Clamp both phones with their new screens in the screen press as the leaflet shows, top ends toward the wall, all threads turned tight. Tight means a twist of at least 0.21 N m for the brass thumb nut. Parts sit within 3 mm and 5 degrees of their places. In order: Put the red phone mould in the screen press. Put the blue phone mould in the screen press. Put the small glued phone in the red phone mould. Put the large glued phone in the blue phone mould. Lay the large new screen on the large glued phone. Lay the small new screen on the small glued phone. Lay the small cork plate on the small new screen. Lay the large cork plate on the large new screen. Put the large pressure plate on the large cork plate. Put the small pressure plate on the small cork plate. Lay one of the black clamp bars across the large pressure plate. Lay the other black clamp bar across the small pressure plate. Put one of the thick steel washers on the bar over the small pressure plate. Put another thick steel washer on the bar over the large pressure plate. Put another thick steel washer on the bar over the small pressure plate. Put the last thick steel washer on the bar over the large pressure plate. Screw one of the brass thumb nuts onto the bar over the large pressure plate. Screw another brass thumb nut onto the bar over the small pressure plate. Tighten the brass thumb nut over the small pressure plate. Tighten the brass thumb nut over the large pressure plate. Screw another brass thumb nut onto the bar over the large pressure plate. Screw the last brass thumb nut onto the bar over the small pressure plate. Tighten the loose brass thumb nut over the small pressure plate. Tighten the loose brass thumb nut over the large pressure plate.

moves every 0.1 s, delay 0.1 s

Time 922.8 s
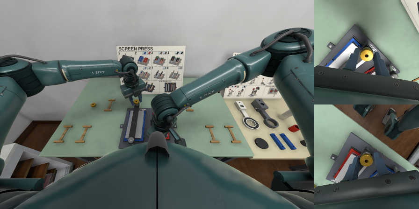C550 R501611294499600500432500426036e569529311 L469610345500600501584499555036e406542306 E500550

R500500500501454500500 L500500500500454500500e500499500
R500500500500446500500 L500500500500445500500
R500500500500450499484 L500500500500445500500
R500500500500470500500 L500500500500445500500
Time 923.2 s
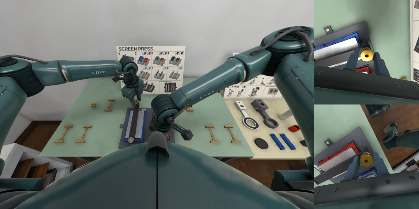C550 R501611294499600501479501402036e569528311 L469611345500600501544499590036e406542306 E500550

R500500500500494500500 L500500500500448500484
R500500499500523500500e499498500 L500500500500469500500e501498501
R500500499500544500500 L500500499500494500500
R500500499500554500500 L500500499500523500500
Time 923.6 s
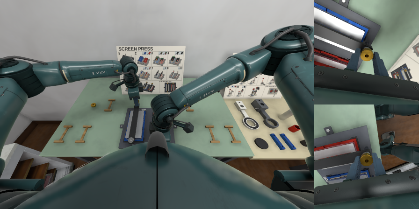C550 R501611294500600501491501400028e568527311 L469610345500600501478499598030e406542305 E500550

R500500499500556500490 L500500499500544500500
R500500499500555500500e501503500 L500500499500554500500
R500500499500555500500 L500500499500555501500
R500500499500555500500 L500500500500555501500
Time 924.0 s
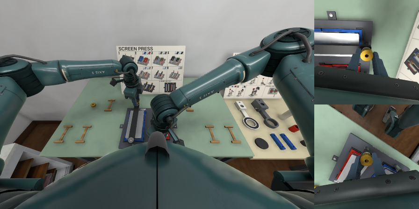C550 R501611294500600501422501438027e568529311 L469610345500600501531499595029e406542305 E500550

R500500499500555501500 L500500500500556500500e500496500
R500500499500555501500 L500500500500556500500
R500500499500556500500 L500500500500555501500
R500500499500556501500e503502500 L500500500500555500500
